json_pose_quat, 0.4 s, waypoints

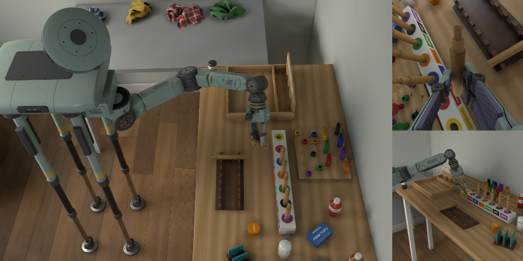R 828 -94 134, 4 -55 -84, -81 47 -35, 19. Base. Camera 718 -1300 1680, -8 63 -77, 100 4 -7
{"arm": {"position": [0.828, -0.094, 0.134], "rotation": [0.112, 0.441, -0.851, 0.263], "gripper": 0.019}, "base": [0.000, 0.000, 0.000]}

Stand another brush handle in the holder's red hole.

{"arm": {"position": [0.882, -0.079, 0.142], "rotation": [0.244, 0.573, -0.704, 0.341], "gripper": 0.011}}
